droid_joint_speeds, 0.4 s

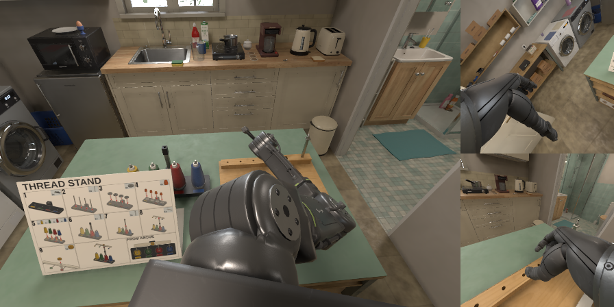R joints -41 26 65 89 7 -52 100, 71 -777 157, 40 -43 -81, -65 -76 8, 22, tips 12 15 104, 13 63 105, 6 37 62, -8 33 55, -18 33 50. L joints -20 138 54 114 108 -70 61, 446 158 582, 0 0 -100, -100 0 0, 81, tips 13 10 103, 18 -89 104, 3 -90 105, -11 -90 102, -24 -88 86. Torso joints 931. Base. Head -80 42. Camera 65 -84 728, 13 -73 -67, -98 -17 0

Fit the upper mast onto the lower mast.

[0.06, 0.00, 0.30, -0.49, -0.13, 0.18, 0.24, 0.73, 0.000, 0.000, 0.000, 0.000, 0.000, 0.000, 0.000, 0.000, 0.000, 0.000, 0.000, 0.000, 0.000, 0.000, 0.000, 0.00, 0.00, 0.00, 0.00, 0.00, 0.00, 0.00, 0.00, 0.000, 0.000, 0.000, 0.000, 0.000, 0.000, 0.000, 0.000, 0.000, 0.000, 0.000, 0.000, 0.000, 0.000, 0.000, -0.002, 0.000, 0.000, 0.000, 0.00, 0.00]
